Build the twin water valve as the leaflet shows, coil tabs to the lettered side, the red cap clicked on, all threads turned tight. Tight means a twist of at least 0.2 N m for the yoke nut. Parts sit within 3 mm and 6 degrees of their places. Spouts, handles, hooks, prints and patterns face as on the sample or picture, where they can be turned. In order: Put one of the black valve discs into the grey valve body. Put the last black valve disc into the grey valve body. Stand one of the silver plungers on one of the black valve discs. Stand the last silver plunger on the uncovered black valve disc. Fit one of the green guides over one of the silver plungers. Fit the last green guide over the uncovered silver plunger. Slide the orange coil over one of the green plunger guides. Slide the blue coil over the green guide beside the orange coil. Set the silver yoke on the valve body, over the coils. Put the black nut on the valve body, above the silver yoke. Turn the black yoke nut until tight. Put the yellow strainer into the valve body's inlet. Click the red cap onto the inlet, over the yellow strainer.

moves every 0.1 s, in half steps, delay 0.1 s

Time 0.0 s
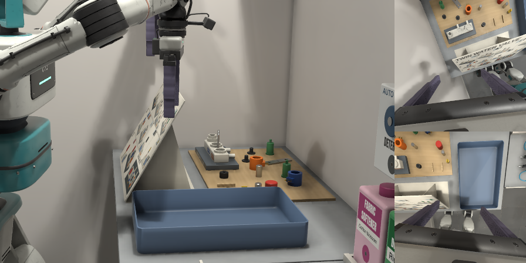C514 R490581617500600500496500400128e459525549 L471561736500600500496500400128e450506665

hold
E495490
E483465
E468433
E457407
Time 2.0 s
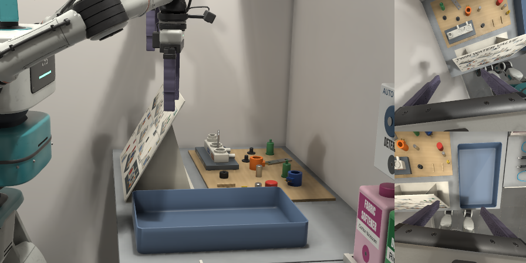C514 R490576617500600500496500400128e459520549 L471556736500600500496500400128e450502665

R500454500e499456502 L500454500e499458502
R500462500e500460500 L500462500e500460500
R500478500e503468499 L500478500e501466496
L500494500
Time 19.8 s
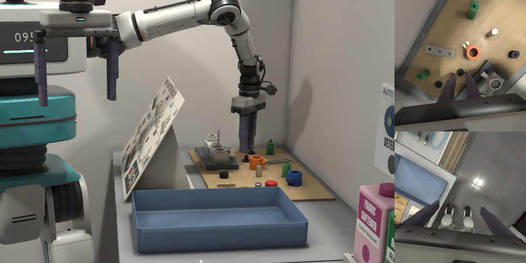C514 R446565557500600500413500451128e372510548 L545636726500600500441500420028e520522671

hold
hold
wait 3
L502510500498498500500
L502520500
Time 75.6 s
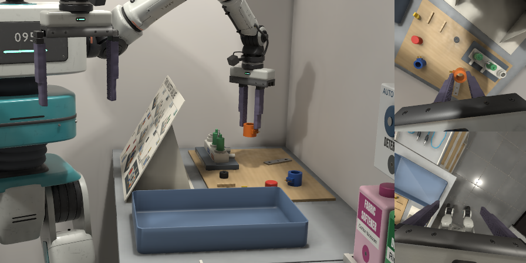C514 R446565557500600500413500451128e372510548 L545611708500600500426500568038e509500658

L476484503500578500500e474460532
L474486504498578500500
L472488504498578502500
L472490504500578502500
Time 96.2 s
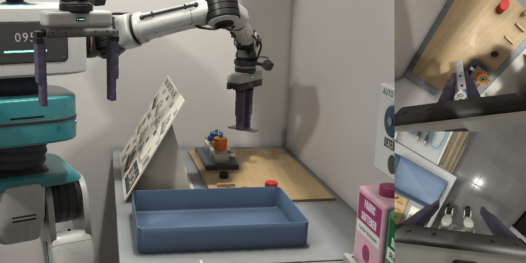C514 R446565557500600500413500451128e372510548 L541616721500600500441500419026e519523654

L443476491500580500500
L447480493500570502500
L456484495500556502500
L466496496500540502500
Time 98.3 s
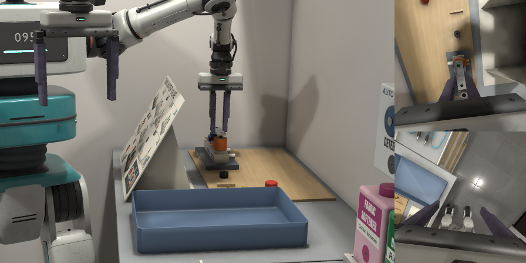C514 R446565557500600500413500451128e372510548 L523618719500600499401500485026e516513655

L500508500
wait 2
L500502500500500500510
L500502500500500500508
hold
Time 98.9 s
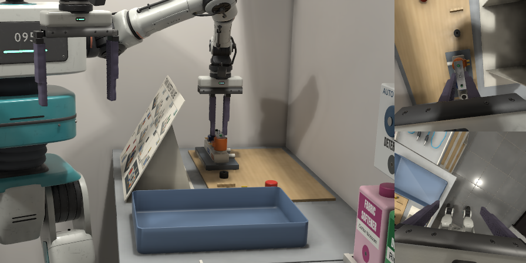C514 R446565557500600500413500451128e372510548 L523621719500600499401500485026e516514656

hold
hold
hold
L500492500
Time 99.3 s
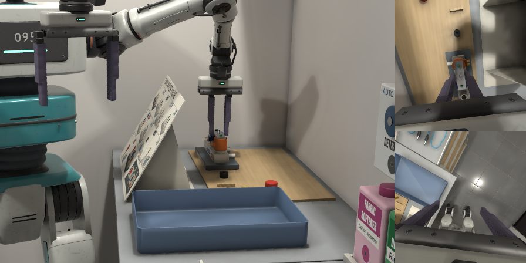C514 R446565557500600500413500451128e372510548 L523621719500600499401500485034e516514656

L500478498
L502466492500496500507
L503462482500490500500
L502468470500476500500
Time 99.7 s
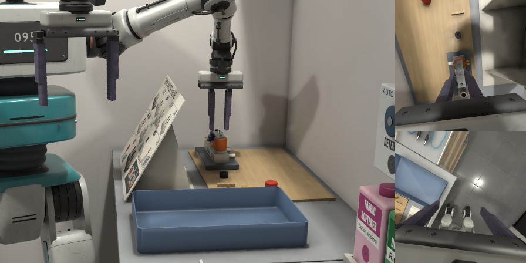C514 R446565557500600500413500451128e372510548 L523616718500600500402500483034e515513654

L503482458500456500500
L505496448500438500500
L506506440500428500500
L506510436500424500500
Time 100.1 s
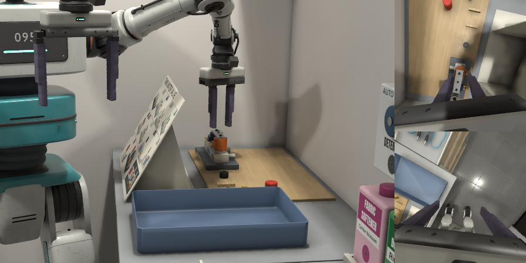C514 R446565557500600500413500451128e372510548 L524612710500600500411500454041e512512643

L506512436500424500500
L506520438500424500500
L507528442498424500500
L503538448498432500500
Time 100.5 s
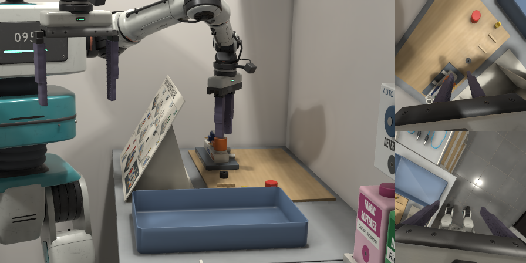C514 R446565557500600500413500451128e372510548 L525616694500600501457501410041e507517629

L503546456500448500500
L504558468500468500500
L503572476498486500500e512528503
L501568486498496500500
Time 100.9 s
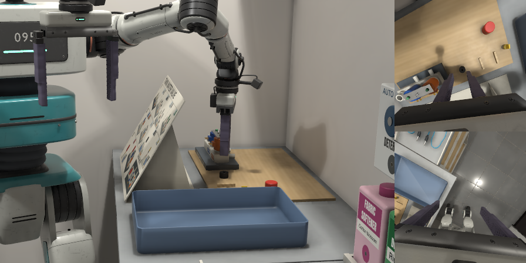C514 R446565557500600500413500451128e372510548 L526628685500600501489501401041e505523623

L502550494
L500528498
hold
hold
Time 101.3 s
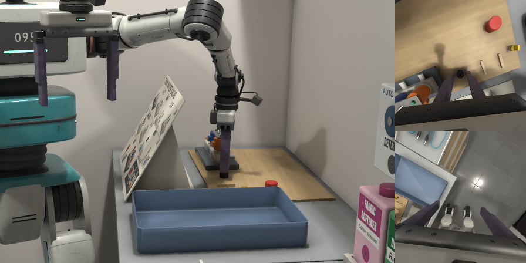C514 R446565557500600500413500451128e372510548 L526637684500600500490500400041e507528624

hold
L500500500
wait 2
L500508500
L498516500
L498520500
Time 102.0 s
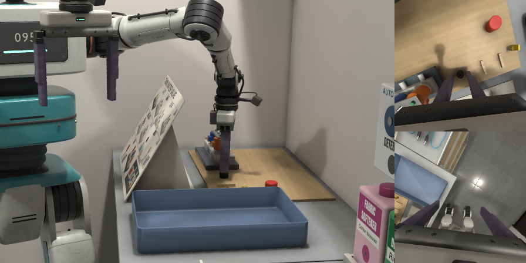C514 R446565557500600500413500451128e372510548 L526638684500600500490500401041e508528625

L500518500
hold
hold
L500500502502500500460
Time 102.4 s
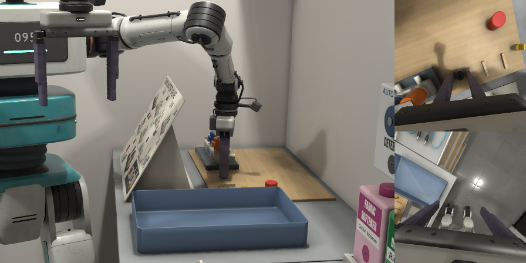C514 R446565557500600500413500451128e372510548 L526641684500600500490500401041e509530625

hold
hold
hold
hold
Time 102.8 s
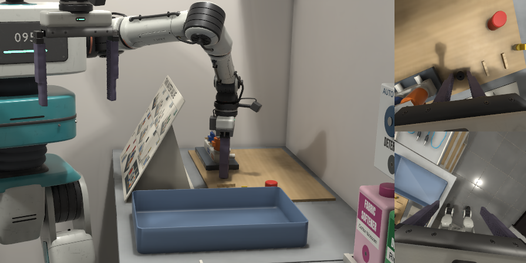C514 R446565557500600500413500451128e372510548 L526641684500600501490501401040e508530625

hold
hold
hold
L500486498
L500468500
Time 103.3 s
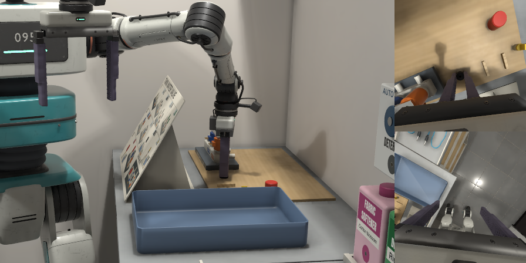C514 R446565557500600500413500451128e372510548 L526641684500600501490501401024e508530625

L500444502
L500426506498496500500
L499424514500484500500
L495430524500468500500
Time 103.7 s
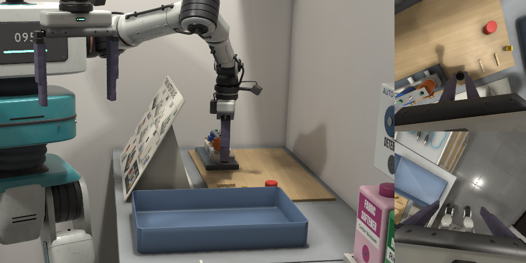C514 R446565557500600500413500451128e372510548 L526628685500600500493500400024e505524623

L496436536500450500500
L497444548500434500500
L496458560500428500500
L496470566500426500500
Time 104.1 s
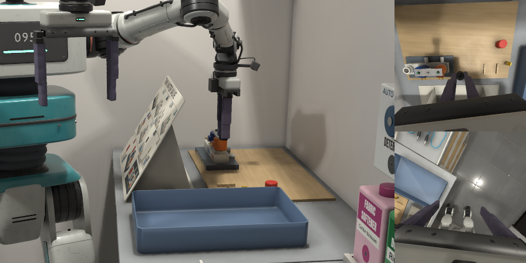C514 R446565557500600500413500451128e372510548 L525614694500600500534500406024e505519626

L494478570500424500500
L494484572500424500500
L494486570500428500500
L496490562502436500500
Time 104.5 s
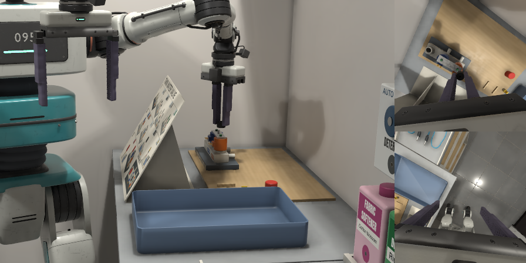C514 R446565557500600500413500451128e372510548 L524610708500600500575500434024e513521637

L497500546502454500500
L498512532500472500500
L499524518500488500500
L498528508
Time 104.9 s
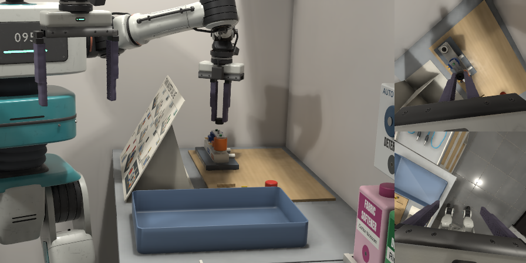C514 R446565557500600500413500451128e372510548 L523610718499600500594500465024e517524646

L500518502502500498500
hold
hold
hold
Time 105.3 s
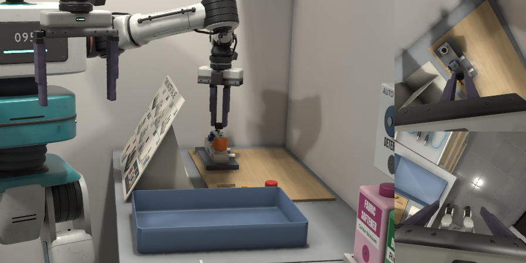C514 R446565557500600500413500451128e372510548 L523614719500600500594500467024e518525647

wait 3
L500506498
L498510498
L498514498
L498516500
L500512500
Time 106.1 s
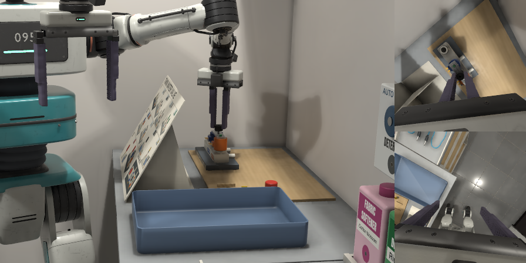C514 R446565557500600500413500451128e372510548 L523616719500600500594500467024e518525647

L500504500498500500500
hold
hold
L500502498498532500500e500492506
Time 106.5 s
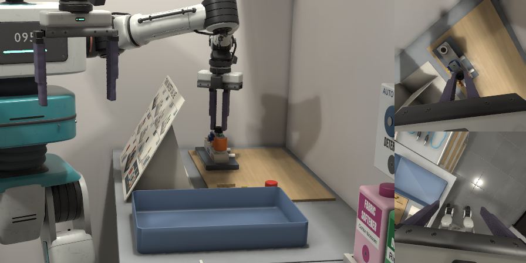C514 R446565557500600500413500451128e372510548 L523617719500600500594500467024e518526648

L500502498498566502500
L500502498498588502500
L500502498500602500500
L500502498500608500500
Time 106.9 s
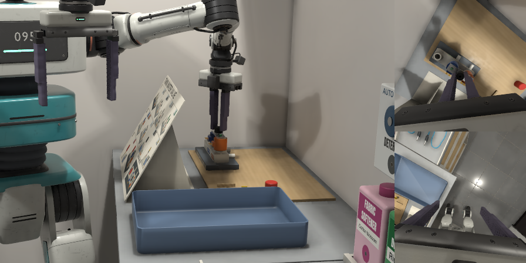C514 R446565557500600500413500451128e372509548 L523617719500600500572500431024e518524649

L500502498498608500500
L500502498500608502500e495478510
L500502498500610502500
L500502498498610500500
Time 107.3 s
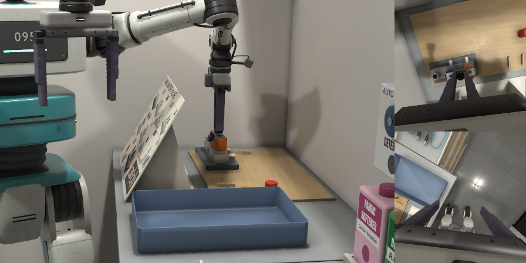C514 R446565557500600500413500451128e372510548 L523617719500600500510500400024e517520650

L500502498498608500500
L500502498500608500500
L500502498500610500500
L500502498498610502500
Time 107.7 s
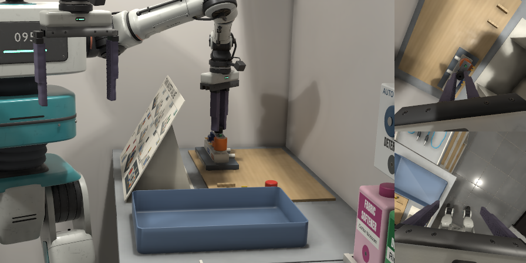C514 R446565557500600500413500451128e372510548 L523617719500600500426500433024e516516652

L500502498498608502500
L500502498500608500500
L500502498500610500500
L500502498498610502500
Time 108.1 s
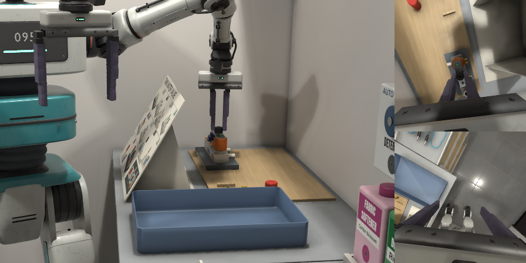C514 R446565557500600500413500451128e372510548 L523617719500600500400500509024e515511655

L500502498498608502500
L500502498500608500500
L500502498500608500500
L500502498498608500500
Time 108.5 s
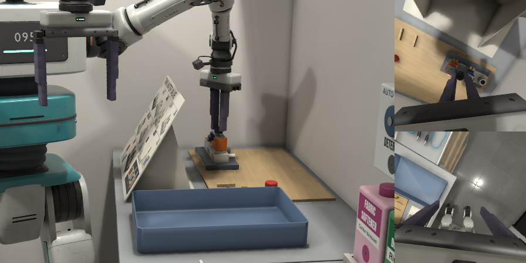C514 R446565557500600500413500451128e372510548 L523617719500600500431500573024e513506658

L500502498498608502500
L500502498500610502500
L500502498498608500500
L500502498498594500500
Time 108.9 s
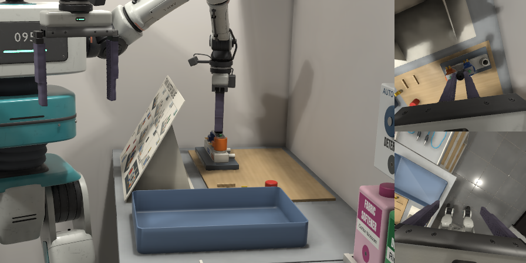C514 R446565557500600500413500451128e372510548 L523617719500600500517500599024e510500663

L500502498498576500500
L500502498498544500500
L500500498500516500500
hold
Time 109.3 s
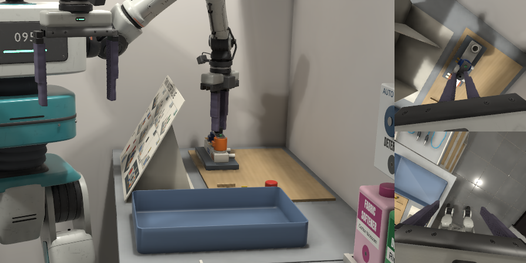C514 R446565557500600500413500451128e372510548 L523617719500600500566500575024e507496669

hold
L500500500498498500510
hold
hold
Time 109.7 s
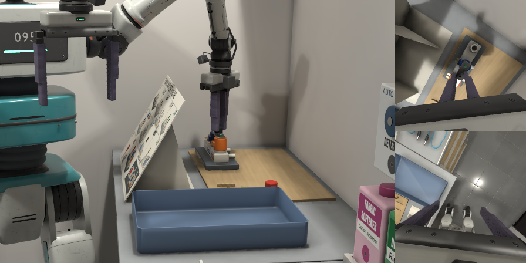C514 R446565557500600500413500451128e372510548 L523617719500600500568500574024e507496669

hold
L500500500500498500500
L500500500500484500500
L500500500500468500500
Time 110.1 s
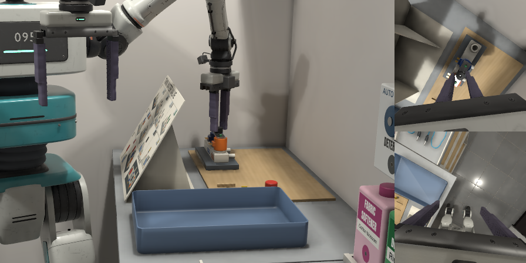C514 R446565557500600500413500451128e372510548 L523617719500600499567500574034e507496669

L500500500500450500500
L500500500500432500500
L500500500500414500500
L500500500500402500500
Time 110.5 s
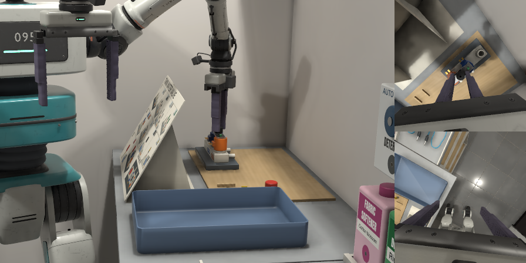C514 R446565557500600500413500451128e372510548 L523617719500600500535500594034e509499666

L500500500500398500500
L500500500500398500500
L500500500500396500500
L500500500500396500500
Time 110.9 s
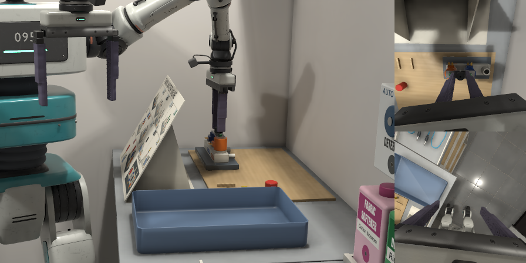C514 R446565557500600500413500451128e372510548 L523617719500600500470500595034e512504660

L500500500500396500500
L500500500500396500500
L500500500500396500500
L500500500500396500500
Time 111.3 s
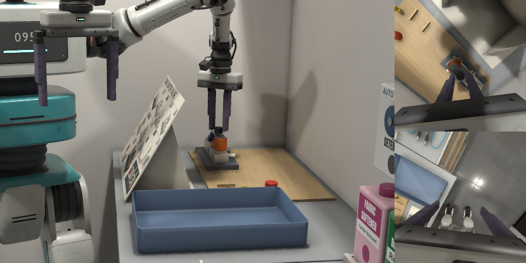C514 R446565557500600500413500451128e372510548 L523617719500600500411500546034e515510656

L500500500500396500500
L500500500500396500500
L500500500500396500500
L500500500500396500500
